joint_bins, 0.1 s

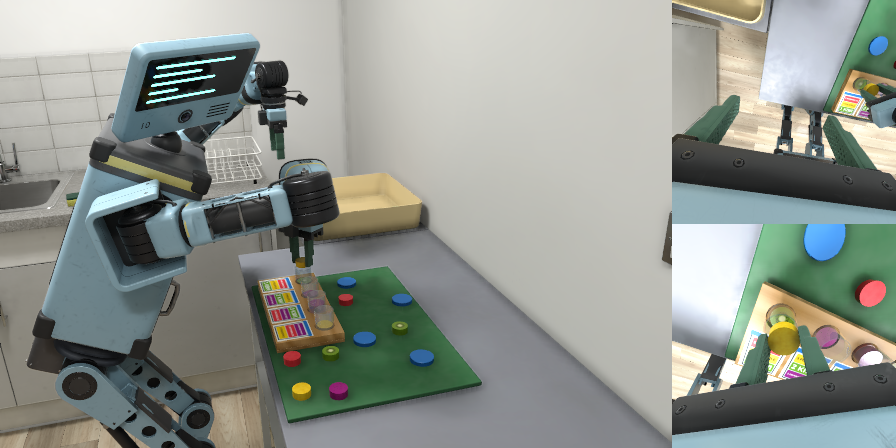R joints 128 20 -101 112 98 -80 53, 405 -37 98, -1 0 -100, 61 -79 0, 34. L joints 145 47 -82 111 -60 109 -110, 398 217 327, 0 0 -100, 0 -100 0, 100. Torso joints 414. Base. Camera 170 -1415 717, 22 91 -35, 97 -25 -4

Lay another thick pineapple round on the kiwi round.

128 127 128 127 128 128 128 77 128 128 128 128 128 128 128 232 128 128 128 128
